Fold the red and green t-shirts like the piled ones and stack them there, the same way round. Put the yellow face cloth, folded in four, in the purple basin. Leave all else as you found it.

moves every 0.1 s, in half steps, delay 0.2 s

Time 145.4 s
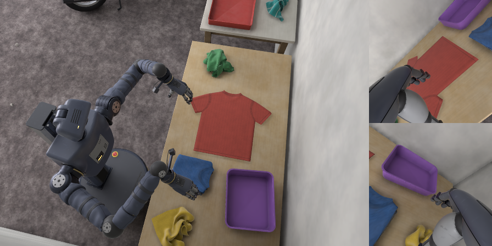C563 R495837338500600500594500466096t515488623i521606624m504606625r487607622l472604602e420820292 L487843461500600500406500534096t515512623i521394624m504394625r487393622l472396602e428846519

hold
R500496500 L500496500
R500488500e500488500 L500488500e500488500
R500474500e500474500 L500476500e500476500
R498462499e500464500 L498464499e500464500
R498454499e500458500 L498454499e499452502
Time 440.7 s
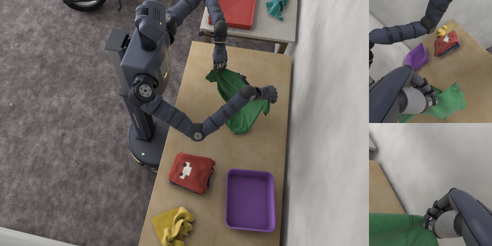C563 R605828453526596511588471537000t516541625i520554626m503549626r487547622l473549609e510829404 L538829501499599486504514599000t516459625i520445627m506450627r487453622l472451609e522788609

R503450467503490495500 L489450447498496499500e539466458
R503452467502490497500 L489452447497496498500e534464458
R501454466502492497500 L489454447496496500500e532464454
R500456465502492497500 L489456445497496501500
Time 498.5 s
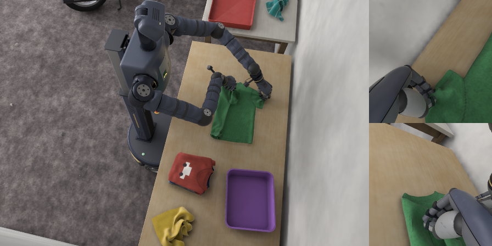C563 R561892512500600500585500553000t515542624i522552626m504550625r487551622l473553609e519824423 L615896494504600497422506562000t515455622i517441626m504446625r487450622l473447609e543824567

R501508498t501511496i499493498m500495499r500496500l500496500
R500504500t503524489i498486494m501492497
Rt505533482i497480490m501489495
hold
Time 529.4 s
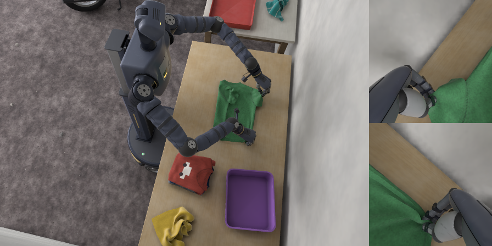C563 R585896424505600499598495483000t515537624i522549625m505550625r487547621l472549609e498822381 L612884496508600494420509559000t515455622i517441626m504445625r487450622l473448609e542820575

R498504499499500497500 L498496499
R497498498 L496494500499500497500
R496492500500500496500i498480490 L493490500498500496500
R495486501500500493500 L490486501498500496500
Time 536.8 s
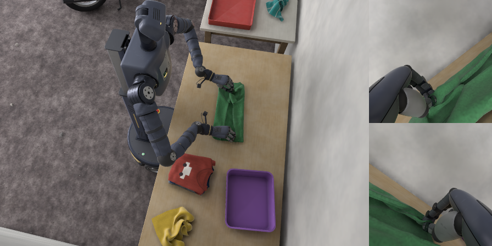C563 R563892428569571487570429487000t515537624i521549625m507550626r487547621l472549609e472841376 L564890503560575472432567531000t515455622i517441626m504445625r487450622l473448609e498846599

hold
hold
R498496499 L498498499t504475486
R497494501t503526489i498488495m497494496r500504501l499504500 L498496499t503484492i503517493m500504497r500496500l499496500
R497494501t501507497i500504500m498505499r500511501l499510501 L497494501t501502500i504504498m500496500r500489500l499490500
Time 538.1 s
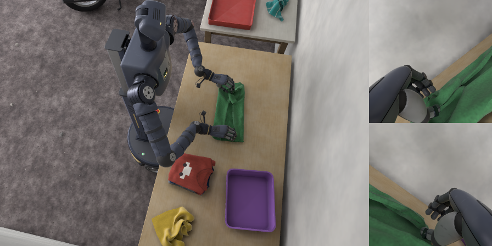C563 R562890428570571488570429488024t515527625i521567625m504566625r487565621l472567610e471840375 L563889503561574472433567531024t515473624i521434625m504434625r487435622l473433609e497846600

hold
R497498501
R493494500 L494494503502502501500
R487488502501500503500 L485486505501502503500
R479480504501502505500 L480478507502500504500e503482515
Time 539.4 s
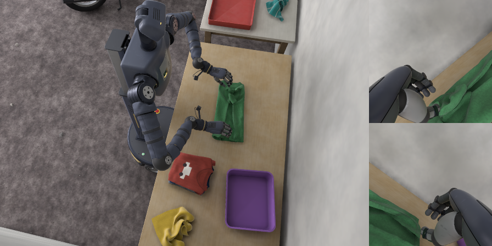C563 R553880429561579492578439489023t515528625i521565625m504566625r487566621l473568610e467833368 L558877507553581474428559536022t515472624i521435625m504435625r487435622l473433609e500838606

R488478493502482513500m500499500 L502474508506506510500
R489478491502480513500 L502476508506508510500
R490480489499476513500 L502478508506508510500
R490482489499472513500 L502480508506508510500
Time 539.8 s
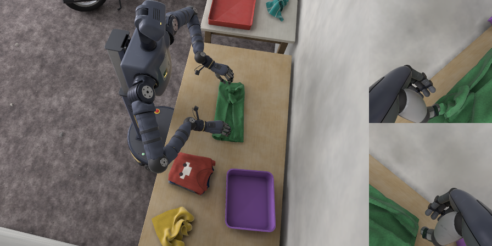C563 R550875428554584499584446499022t515528625i521565625m504566625r487566621l473568610e464825363 L558871509546585475425552541022t515472624i521435625m504435625r487435622l473433609e503831610

R491484488499472513500 L504482509506510510500
R492486486496470514500 L504484509507512511500
R494486487496468514500e489446484 L504486509507510511500
R496490486497468512500e495448488 L504490509507510511500
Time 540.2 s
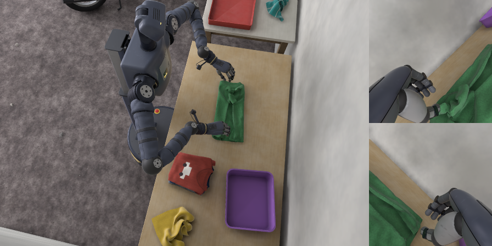C563 R547872426544589508588455517022t515528625i521565625m504565625r487566621l473568610e458814358 L559868511537590476425544549022t515472624i521435625m504435625r487435622l473433609e505823612

R498492487496470511500 L503492506506510510500
R498494492497478510500 L503494506505508508500
R500496493499484506500 L502498504504506505500
L501500503
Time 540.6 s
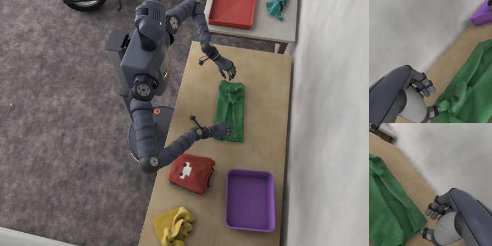C563 R546870424534593514585464538022t515528625i521565625m504565625r487566621l473568610e457804355 L559866512528593478426536556022t515472624i521435625m504435625r487435622l473433609e507817614

hold
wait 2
Lt504498500i500495501m500499501
Lt528485497i502476501m500486504r500494501l499499500
Lt547467485i504448492m500464505r499480503l496489500
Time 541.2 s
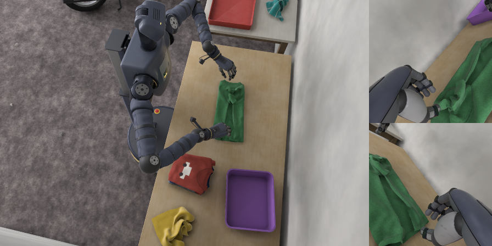C563 R546869423531594516584465542022t515528625i521565625m504565625r487566621l473568610e458800354 L559866513526594479426534558022t515472624i521435625m504435625r487435622l473433609e508815615

Lt546450469i505439480m500435492r497451497l493476497
Lt521443457i504448472m501429475r495432478l489458485
Lt496454463i502473480m501451474r497448477l490458478
Lt488473478i501488489l495471481
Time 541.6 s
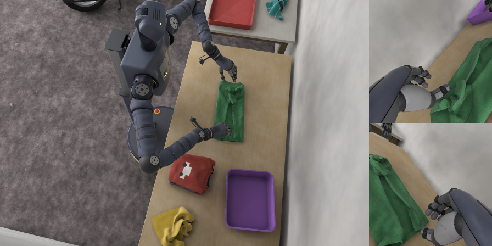C563 R546869423531594516584465542022t515528625i521565625m504565625r487566621l473568610e458800354 L559866513526594479426534558036t561443612i524386619m504398630r486412625l469421609e508815615

Lt492491493i500496495m500493492r500490491
Lt494497499r499494494l500495495
L501504498498502499500t496498500m500498498
L503510495498506499500
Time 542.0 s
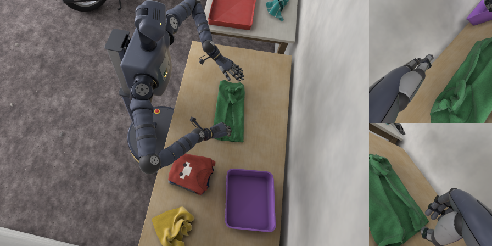C563 R546869423531594516584465542022t515528625i521565625m504565625r487566621l473568610e458800354 L559866513527594479426534558030t559398575i527358598m505348604r483359602l460379588e508815615

L505520491498510496500
L510532487496512495500
L512542484494516494500t501500500
L514548480494518494500
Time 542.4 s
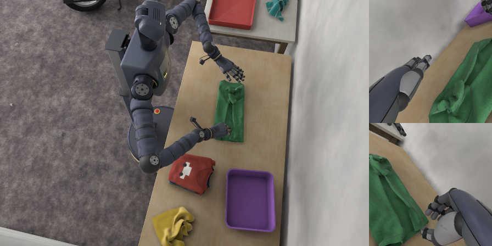C563 R546869423531594516584465542022t515528625i521565625m504565625r487566621l473568610e458800354 L560868512527593477429536561030t556396575i526357597m504346602r482355598l460377585e508816614

L514550480494518494500t501500500
L515552483494518494500t499500500
L514554485492516493500
L512554484494514494500t499500500
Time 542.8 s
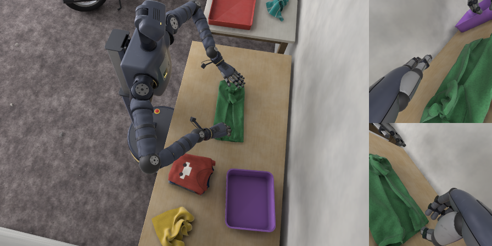C563 R546869423531594516584465542022t515528625i521565625m504565625r487566621l473568610e458800354 L562876508527592471438540567030t557397575i526357597m504346602r482355598l460377585e508822611

L512554484493512496500
L514554485493512496500
L511554486495510497500
L509554489497506498500
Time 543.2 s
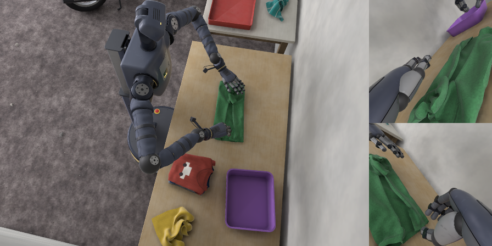C563 R546869423531594516584465542022t515528625i521565625m504565625r487566621l473568610e458800354 L565889503527588462449547572030t556396575i526357597m504346602r482355598l460377585e508830607

L506552494497504498500
L502548497
L500538500
L500528500
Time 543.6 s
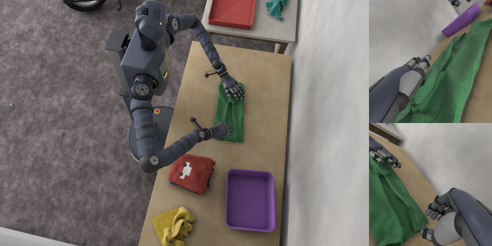C563 R546869423531594516584465542022t515528625i521565625m504565625r487566621l473568610e458800354 L567901501526587457454550573030t555396575i526357597m504346602r482355598l460377585e506839601

L500518500
hold
hold
hold
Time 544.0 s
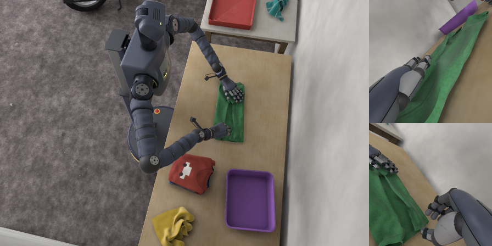C563 R546869423531594516584465542022t515528625i521565625m504565625r487566621l473568610e458800354 L567908501526586457454550573030t555396575i526357597m504346602r482355598l460377585e504844598

hold
L500502500
L500506500
L500510500
L500512500
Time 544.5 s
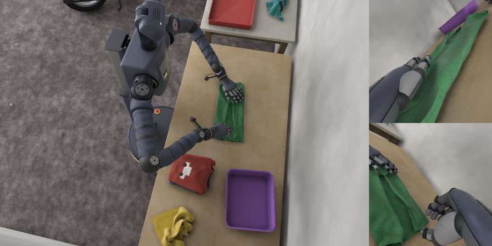C563 R546869423531594516584465542022t515528625i521565625m504565625r487566621l473568610e458800354 L567908501526587457454550573030t555396575i526357597m504346602r482355598l460377585e504844598

L500512500
L500512500
L500512500
L500510500
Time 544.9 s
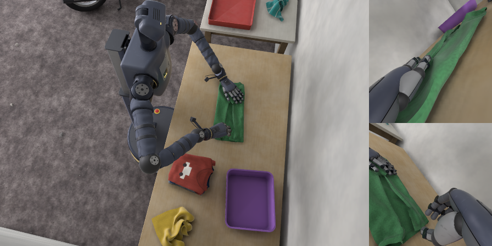C563 R546869423531594516584465542022t515528625i521565625m504565625r487566621l473568610e458800354 L567911501526586457454550573030t555396575i526357597m504346602r482355598l460377585e503846597

L500508500
L500508500
L500508500
L500510500
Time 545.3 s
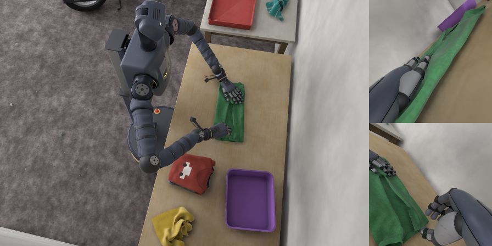C563 R546869423531594516584465542022t515528625i521565625m504565625r487566621l473568610e458800354 L567913501526586457454550573030t555396574i526357597m504346602r482355597l460377585e503847596

hold
Lt500499500r501500500
L500510500
hold
Lt497499500i501500501
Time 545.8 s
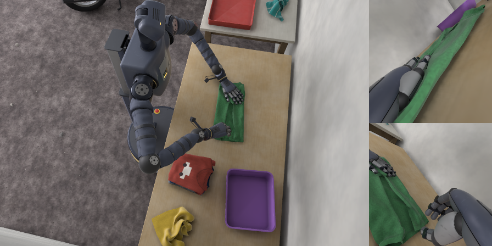C563 R545869423531594516584465542022t515528625i521565625m504565625r487566621l473568610e458800354 L567913501526587457454550573030t556396574i526357596m504346602r482355597l460377585e503847596

Lt494498500
Lt500500501
Lt499500500
Lt503501500
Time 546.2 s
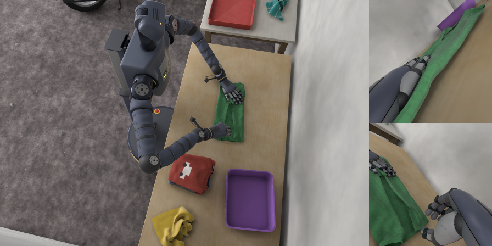C563 R545869423531594516584465542022t515528625i521565625m504565625r487566621l473568610e458800354 L567913501526587458454550574029t553395574i527356597m504346602r483355597l460377585e503847596

hold
Lt503501500
Li499500500
Lt502501501
L502500501500500500500
L500498500
L501496498t501501500
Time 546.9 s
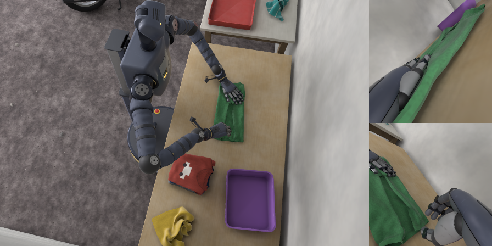C563 R545869423531594516584465542022t515528625i521565625m504565625r487566621l473568610e458800354 L567913501526587458454550573030t556396574i527356597m504346602r483355597l460377585e503847596

L498482499499500497500t499500500i500501501
L498466499
L498454499t498499500i500501500
L501448498t498499500i500500499
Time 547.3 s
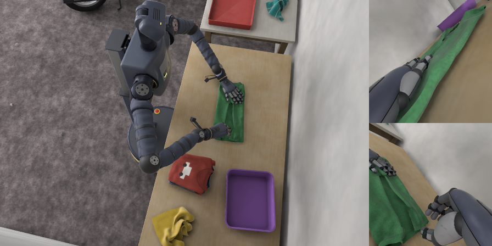C563 R546869423531594516584465542022t515528625i521565625m504565625r487566621l473568610e458800354 L567911501526587458454550574031t559398574i526356597m504346602r483355597l460377585e504846597

L500446496
L501444491502500501500
L500444484505502503500i500499500
L501444479508504507500
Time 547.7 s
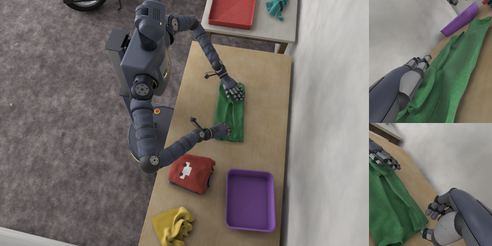C563 R546869423531594516584465542022t515528625i521565625m504565625r487566621l473568610e458800354 L567900500527587458454550573030t556396575i526357597m504346602r483355597l460377585e507839601

L502448478511506509500
L502456478512506507500
L501466482510504506500
L499474486507504504500
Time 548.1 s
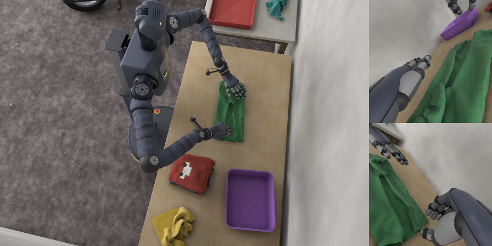C563 R546869423531594516584465542022t515528625i521565625m504565625r487566621l473568610e458800354 L567890497523589461454545576030t556397575i527356597m504346602r483355597l460377585e519826602

L501484491503502502500
L499494497
hold
hold
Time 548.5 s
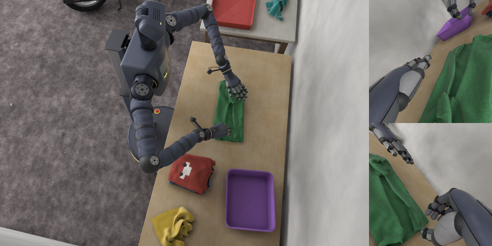C563 R546869423531594516584465542022t515528625i521565625m504565625r487566621l473568610e458800354 L567883493519592467455538581030t556396575i527356597m504346602r483355597l460377585e526818600

Ll500499498
Lt504502501i500502502
Lt519521513i498511511m500508507r500503503l500499499
Lt520550532i496521519m500519516r501512511l502503504
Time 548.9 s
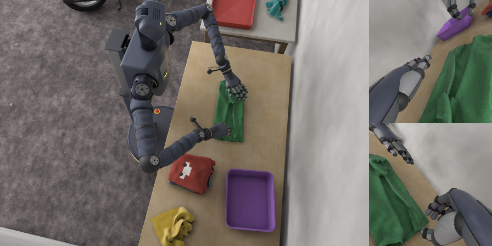C563 R546869423531594516584465542022t515528625i521565625m504565625r487566621l473568610e458800354 L567883493519592467455538581030t556397575i526356597m504346602r483355597l460377585e526818600

Lt496578545i496528521m499532520r503519516l505508510
Lt452591538i496527516m499537515r504525517l509515515
Lt442570519i498518509m500527508r503525513l510516514
Lt461537504i499509504m500515503l507511509
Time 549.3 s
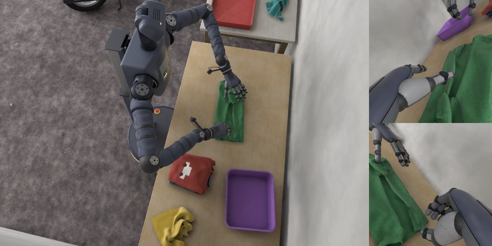C563 R546869423531594516584465542022t515528625i521565625m504565625r487566621l473568610e458800354 L567883493519592467455538581064t571456613i523381618m504372621r485370610l463381590e526818600

Lt486517497m500505501r501511504
Lt494507498l501502501
Rt500499500m500501500r500501500l500501500 Lt493500500m500501500r500503501l501501501
R500500500500498500500t500493500i500507500m500507500r500507500l500507500 L503494495502502501500t494490501i500509501m500509500r500510500l501506503
